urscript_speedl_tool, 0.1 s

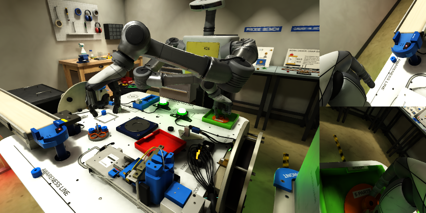R 343 426 835, 0 100 0, 100 0 7, 12, tips 15 31 134, 17 71 135, 7 47 80, -11 44 71. L -169 217 464, 0 100 0, 92 0 40, 26, tips 14 -22 134, 16 -80 136, 7 -47 80, -11 -44 72. Base. Camera 450, 0 40 92, 100 0 0

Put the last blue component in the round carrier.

speedl(in_tool([0.000, 0.000, 0.000, 0.00, 0.00, 0.00]), a=5) # right
rq_move(255) # right
set_thumb([0.001, 0.014, -0.004]) # right
set_index([0.003, -0.015, -0.004]) # right
set_middle([0.000, 0.001, -0.015]) # right
set_ring([0.000, 0.000, 0.000]) # right
speedl(in_tool([0.000, 0.000, 0.000, 0.00, 0.00, 0.00]), a=5) # left
rq_move(192) # left
set_thumb([0.000, 0.000, 0.000]) # left
set_index([0.000, 0.000, 0.000]) # left
set_middle([0.000, 0.000, 0.000]) # left
set_ring([0.000, 0.000, 0.000]) # left
set_base([0.000, 0.000, 0.00])
